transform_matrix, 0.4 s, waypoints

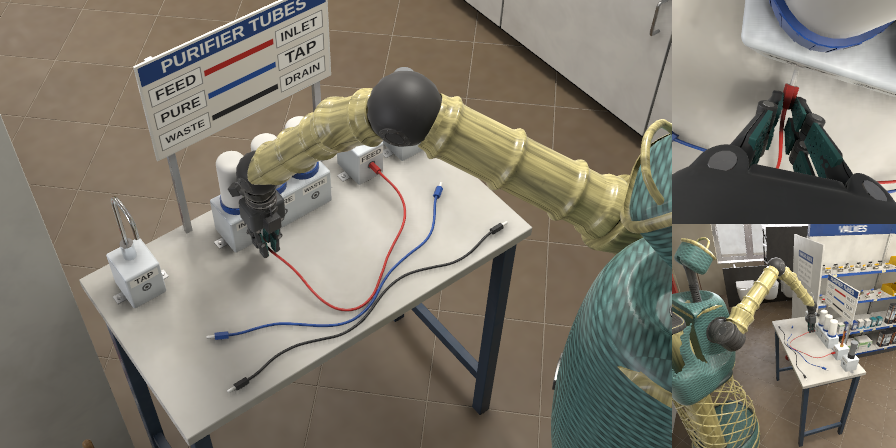R 853 -244 66, 5 -4 -100, -57 -82 1, 14. Camera 187 924 1707, 25 -59 -77, -93 -36 -3
matrix: 0.818 -0.573 0.048 0.853 -0.572 -0.819 -0.042 -0.244 0.064 0.007 -0.998 0.066; gripper: 0.014

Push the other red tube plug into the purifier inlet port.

matrix: 0.813 -0.580 0.046 0.867 -0.579 -0.814 -0.042 -0.249 0.062 0.008 -0.998 0.064; gripper: 0.000
